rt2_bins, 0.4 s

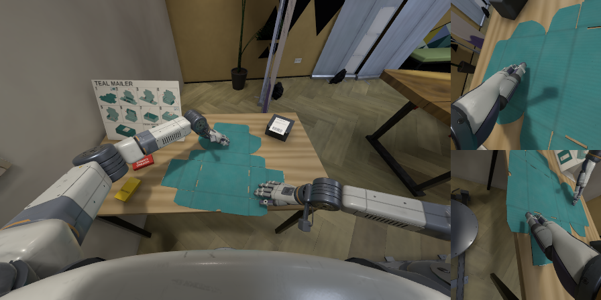R 316 -212 790, -7 -14 -99, 58 80 -16, 27, tips 55 104 74, 27 143 97, 12 148 106, -18 145 97, -40 123 85. L 601 66 794, -14 18 -97, -62 75 23, 30, tips 55 -104 75, 27 -143 97, 10 -154 100, -17 -145 97, -40 -123 85. Base. Head 0 52. Camera 121 -1 1400, 62 0 -79, 0 -100 0

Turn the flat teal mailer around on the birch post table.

0 143 152 128 128 128 128 225 128 128 128 128 128 128 128 131 127 128 128 128 128 128 128 143 153 128 128 128 128 180 128 128 128 128 128 128 127 127 128 128 128 128 128 128 128 128 128 128 128 128
